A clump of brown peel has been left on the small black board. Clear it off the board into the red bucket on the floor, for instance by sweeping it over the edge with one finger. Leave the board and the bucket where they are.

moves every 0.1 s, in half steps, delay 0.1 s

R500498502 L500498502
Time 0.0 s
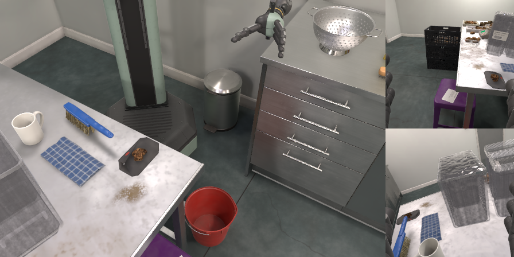C546 R313622439569507428428517433126t500425645i523574647m500574647r477574647e301628557 L548640472456507410410504544126t500576645i523426647m500426647r477426647e539648597

Li500498499r500498499
Li500490495r500490495
Li500486493r500486493
Li500480489r500480489
Li500485491r500485491
Li500487491r500487491
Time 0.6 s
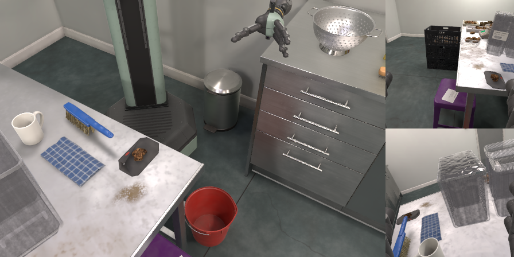C546 R313622439569507428428517433126t500425645i523574647m500574647r477574647e301628557 L548640472456507410410504544126t500576645i523409638m500426647r477409638e539648597

Li500491493r500491493
hold
Li500497497r500497497
L498502500t500496500m500504500
L491504496502500498500t500493500m500508500
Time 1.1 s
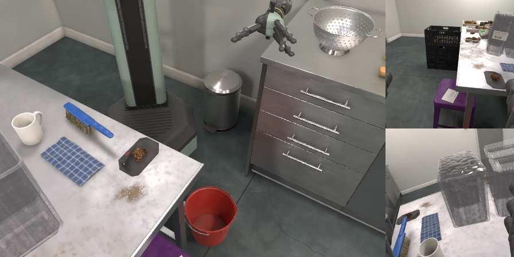C546 R313622439569507428428517433126t500425645i523574647m500574647r477574647e301628557 L548640472456507410410504544126t500576645i523399630m500426647r477399630e539648597

L477508488507500497500t500490500m500510500
L461512479511502494500t500489500m500510500
L447518469517502491500t500491500m500510500
L431524460520504488500t500492500m500511500
L422526454522504488500t500494500m500511500
